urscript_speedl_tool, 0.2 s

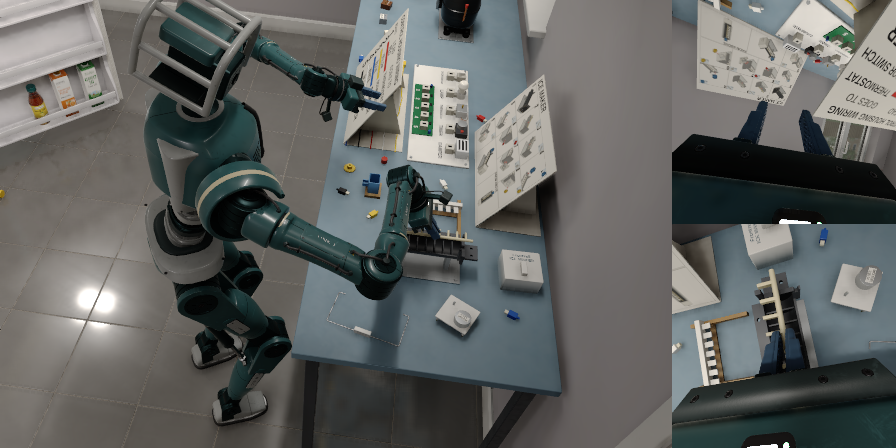R 332 1228 1016, 53 85 -7, -14 0 -99, 6. L 186 1102 1385, 89 41 21, -23 0 97, 44. Base. Camera 1371, 5 76 64, 100 -6 0

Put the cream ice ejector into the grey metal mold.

speedl(in_tool([-0.057, -0.007, 0.025, 0.03, 0.03, 0.02]), a=5) # right
rq_move(255) # right
speedl(in_tool([0.000, 0.000, 0.000, 0.00, 0.00, 0.00]), a=5) # left
rq_move(152) # left
set_base([0.000, 0.000, 0.00])
